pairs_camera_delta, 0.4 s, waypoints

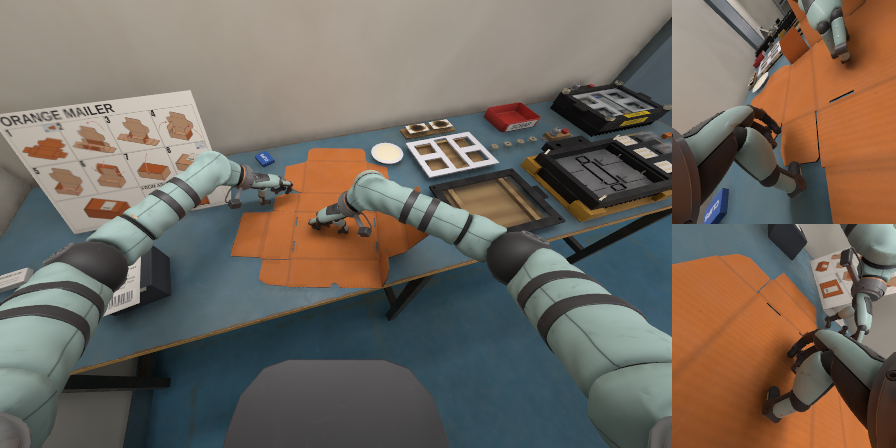R -19 22 655, 1 56 83, -98 -15 11, 31, tips 13 9 91, 13 70 91, 5 37 63. L -172 -76 701, 12 50 86, -86 48 -16, 31, tips 13 -10 91, 13 -69 92, 5 -37 62. Base. Head 0 46. Camera 554, 0 -56 -83

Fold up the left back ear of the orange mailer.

R: position x=+1 y=+7 z=+10 rotation rx=-0.4 ry=-0.5 rz=+0.3 grip=-1 thumb thumb_x=+0 thumb_y=+0 thumb_z=+1 index index_x=-1 index_y=+0 index_z=+2 middle middle_x=+0 middle_y=+0 middle_z=-1 | L: position x=+1 y=-2 z=+3 rotation rx=-0.1 ry=+0.0 rz=+0.0 grip=-1 thumb thumb_x=+0 thumb_y=+0 thumb_z=+0 index index_x=+0 index_y=+0 index_z=+0 middle middle_x=+0 middle_y=+0 middle_z=+0 | base forward=+0 left=+0 turn_left=+0.0
